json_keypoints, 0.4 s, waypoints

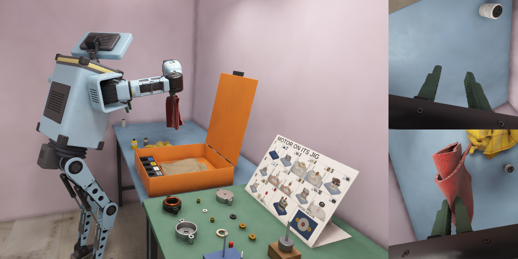R 546 -163 337, 16 -2 -99, -95 25 -16, 9. L 469 245 183, 32 7 -95, 81 50 31, 39. Base. Camera -682 -1512 642, 70 65 -28, 69 -72 5
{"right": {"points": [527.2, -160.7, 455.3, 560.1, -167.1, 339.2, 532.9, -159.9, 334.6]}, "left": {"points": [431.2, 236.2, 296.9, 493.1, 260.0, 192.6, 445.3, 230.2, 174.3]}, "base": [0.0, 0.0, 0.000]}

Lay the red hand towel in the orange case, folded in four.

{"right": {"points": [521.4, -205.0, 469.1, 553.7, -206.4, 352.9, 529.6, -206.4, 348.8]}, "left": {"points": [431.1, 236.3, 296.9, 493.1, 259.9, 192.6, 445.2, 230.2, 174.3]}, "base": [-0.1, -0.2, 0.000]}
